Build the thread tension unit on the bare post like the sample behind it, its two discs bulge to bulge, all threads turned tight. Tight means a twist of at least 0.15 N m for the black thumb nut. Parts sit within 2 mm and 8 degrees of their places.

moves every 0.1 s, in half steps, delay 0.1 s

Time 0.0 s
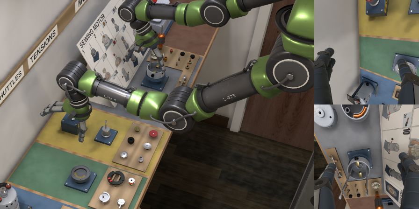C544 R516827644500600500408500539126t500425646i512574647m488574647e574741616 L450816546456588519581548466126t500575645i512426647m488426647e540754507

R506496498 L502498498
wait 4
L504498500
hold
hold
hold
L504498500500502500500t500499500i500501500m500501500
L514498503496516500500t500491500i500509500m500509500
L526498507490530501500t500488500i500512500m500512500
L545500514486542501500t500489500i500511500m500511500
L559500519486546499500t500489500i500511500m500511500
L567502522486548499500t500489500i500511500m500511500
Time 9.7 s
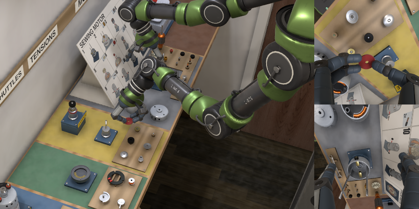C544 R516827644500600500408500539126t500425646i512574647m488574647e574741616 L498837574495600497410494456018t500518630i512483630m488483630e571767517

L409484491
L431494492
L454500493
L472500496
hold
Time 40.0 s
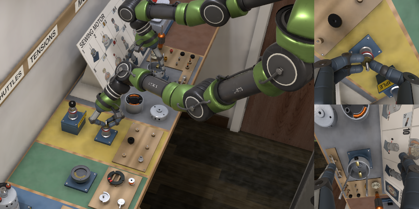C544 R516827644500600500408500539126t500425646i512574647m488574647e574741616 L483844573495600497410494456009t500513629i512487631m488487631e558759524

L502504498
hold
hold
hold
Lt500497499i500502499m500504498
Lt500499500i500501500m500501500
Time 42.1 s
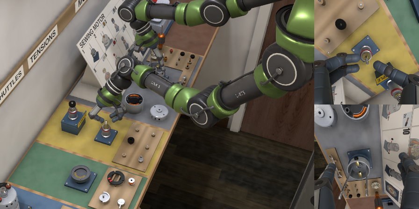C544 R516827644500600500408501539126t500425646i512574647m488574647e574741616 L486835570495600498410494456024t500521629i512480630m488480631e565765517

L595516413
L601536408
L601546408
L595548413
L584546421
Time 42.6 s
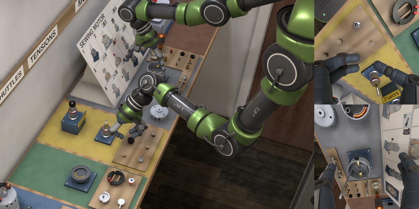C544 R516827643500600500408500539126t500425646i512574647m488574647e574740616 L506841552495600498410494456024t500521629i512480630m488480631e584776498

L567542438
L544538458
L525540477
L511546489
L504548496
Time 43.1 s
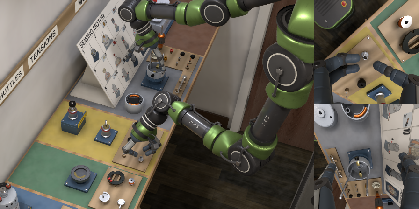C544 R517827643500600500408500539126t500425646i512574647m488574647e574740616 L515849544495600498410494456024t500521629i512480630m488480631e591778491

L502542498
L502532500
L502518498
hold
L502502498
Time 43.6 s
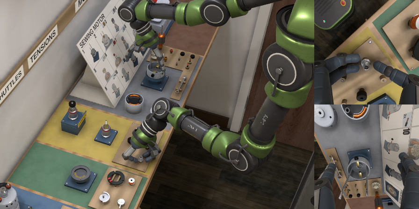C544 R516827643500600500408500539126t500425646i512574647m488574647e574740616 L515856544495600498410494456024t500521629i512480630m488480631e590778492

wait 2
Lt500498500i500502500m500503499
Lt500495500i500505500m500506499
hold
Lt500495500i500505500m500505500
Lt500495500i500505500m500504500
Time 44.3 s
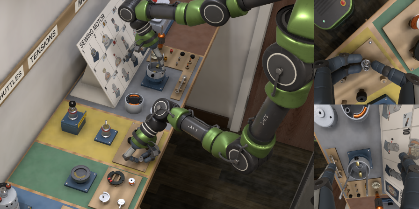C544 R516827643500600500408500539126t500425646i512574647m488574647e574740616 L515856544495600498410494456014t500516629i512485630m488485630e590778492

Lt500495500i500505500m500504500
Lt500501500i500505500m500502500
Lt500499499i500500499
Lt500497498i500501499m500501499
L502498498i500500499
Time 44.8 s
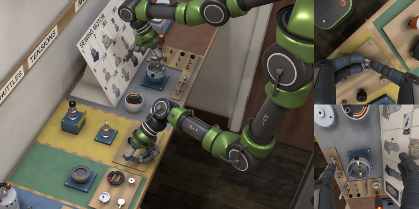C544 R516827643500600500408500539126t500425646i512574647m488574647e574740616 L515856544495600498410494456010t500514629i512487630m488487631e590778492

L502496500i500501499m500502499
L502490500i500502499
L502486500
L502474498
L500464498
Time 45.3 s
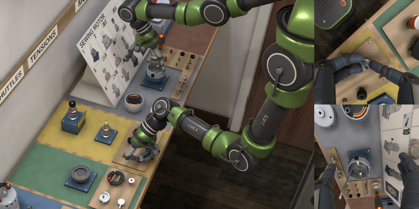C544 R516827643500600500408500539126t500425646i512574647m488574647e574740616 L515854544495600498410494456009t500513629i512487630m488487630e590778491

L490450507
L479438519
L454436543
L429442564
L410448581
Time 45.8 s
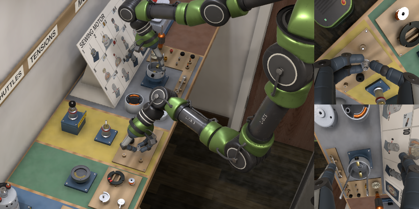C544 R517827643500600500408500539126t500425646i512574647m488574647e574740616 L508843550495600498410494456009t500513629i512487630m488487630e586777496

L403452587
L403456585
L408462581
L420476571
L435492558
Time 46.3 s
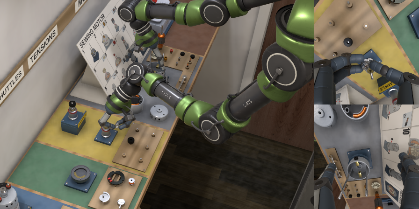C544 R516827644500600500408500539126t500425646i512574647m488574647e574741616 L489836567495600497410494456009t500513629i512487630m488487630e567767515

L454504541
L473512524
L489510511
hold
hold
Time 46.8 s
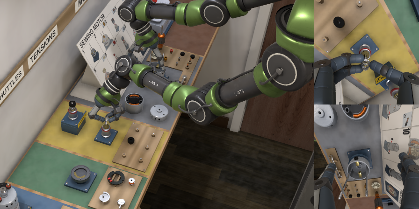C544 R516827644500600500408500539126t500425646i512574647m488574647e574741616 L482837573495600497410494456009t500513629i512487630m488487630e560761522

hold
hold
L502500498
L500502498
L500506498
L500508496
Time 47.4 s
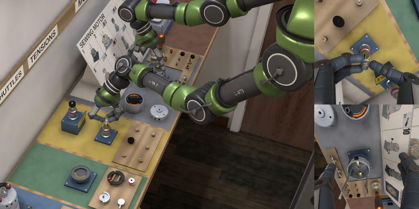C544 R516827644500600500408500539126t500425646i512574647m488574647e574741616 L482838573495600497410494457009t500513629i512487630m488487630e560760522

L502512496
L502512498
L502514498
L502512498
L502512498
